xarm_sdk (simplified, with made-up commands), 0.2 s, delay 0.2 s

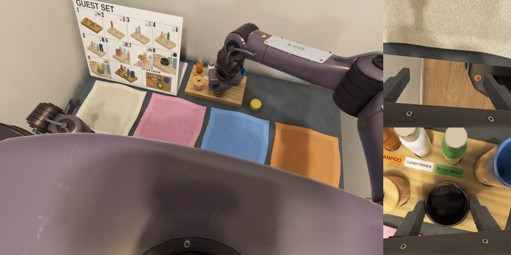R 559 6 859, 24 5 -97, 26 -96 1, 65. L 210 440 842, 0 0 -100, 0 -100 0, 110. Base. Head 14 68. Camera 110 15 1477, 36 9 -93, 24 -97 0
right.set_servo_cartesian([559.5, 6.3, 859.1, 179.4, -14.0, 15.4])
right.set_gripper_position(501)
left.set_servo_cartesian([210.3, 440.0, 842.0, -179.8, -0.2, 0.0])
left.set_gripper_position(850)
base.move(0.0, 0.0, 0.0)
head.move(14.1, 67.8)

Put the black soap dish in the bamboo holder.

right.set_servo_cartesian([559.7, 6.5, 851.9, 179.4, -14.0, 15.3])
right.set_gripper_position(459)
left.set_servo_cartesian([210.2, 440.0, 842.0, -179.9, -0.2, 0.0])
base.move(0.0, 0.1, 0.0)
